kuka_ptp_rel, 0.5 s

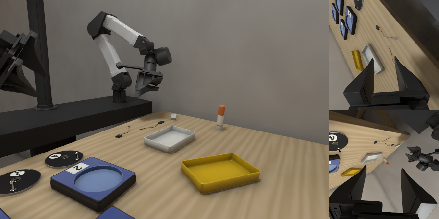R joints 14 -38 140 37 45 4, 227 -134 181, 28 79 -54, -56 59 58, 75. L joints -16 -29 148 42 48 41, 257 216 124, 43 -57 -70, -58 43 -70, 45. Camera 817 -377 269, -56 79 -25, 81 59 5

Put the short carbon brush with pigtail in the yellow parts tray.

L: PTP_REL {A1 12.89, A2 4.09, A3 -4.00, A4 -2.82, A5 8.35, A6 -18.46}
L: GRIP(40.0)
